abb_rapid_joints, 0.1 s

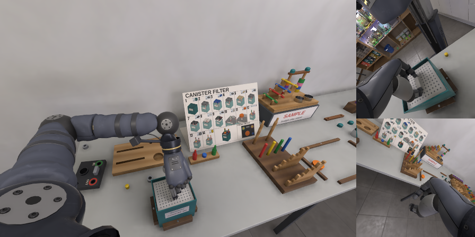R joints 54 107 -44 126 109 -56 -9, 385 -370 292, 0 0 -100, 85 52 0, 5, tips 15 32 125, 15 61 126, 7 44 74, -10 40 66, -21 39 60. L joints 56 64 -66 122 110 -83 -77, 325 200 131, 0 0 -100, 65 76 0, 17, tips 15 -25 124, 15 -69 125, 6 -45 63, -10 -43 56, -22 -42 51. Torso joints 767. Base. Head 33 39. Camera 122 47 630, 66 43 -62, 54 -84 0
T_ROB_R: MoveAbsJ [54.1,106.6,-44.5,126.4,109.4,-55.9,-8.8], vmax, fine, tool0;
T_ROB_R: g_MoveTo 5.2;
T_ROB_R: Set_thumb [15.3,32.4,124.6];
T_ROB_R: Set_index [15.5,61.3,125.6];
T_ROB_R: Set_middle [6.5,43.8,74.4];
T_ROB_R: Set_ring [-9.8,40.1,65.8];
T_ROB_R: Set_little [-21.4,38.8,59.5];
T_ROB_L: MoveAbsJ [56.1,63.5,-66.2,121.9,109.8,-82.5,-77.0], vmax, fine, tool0;
T_ROB_L: g_MoveTo 17.3;
T_ROB_L: Set_thumb [15.2,-25.0,124.1];
T_ROB_L: Set_index [15.3,-69.2,124.9];
T_ROB_L: Set_middle [6.4,-45.3,62.8];
T_ROB_L: Set_ring [-10.1,-43.2,55.7];
T_ROB_L: Set_little [-21.9,-41.6,50.6];
Set_torso [767.1];
Set_base [0.0,0.0,0.0];
Set_head [33.0,38.6];

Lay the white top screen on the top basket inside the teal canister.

T_ROB_R: g_MoveTo 5.1;
T_ROB_R: Set_thumb [15.4,33.0,124.7];
T_ROB_R: Set_index [15.5,60.7,125.5];
T_ROB_R: Set_middle [6.6,43.4,74.1];
T_ROB_R: Set_ring [-9.9,40.0,65.8];
T_ROB_R: Set_little [-21.2,38.8,59.6];
T_ROB_L: g_MoveTo 17.4;
T_ROB_L: Set_thumb [15.2,-23.4,124.1];
T_ROB_L: Set_index [15.3,-69.8,124.9];
T_ROB_L: Set_middle [6.4,-45.0,62.6];
T_ROB_L: Set_ring [-10.2,-43.4,55.5];
T_ROB_L: Set_little [-21.3,-41.1,51.4];
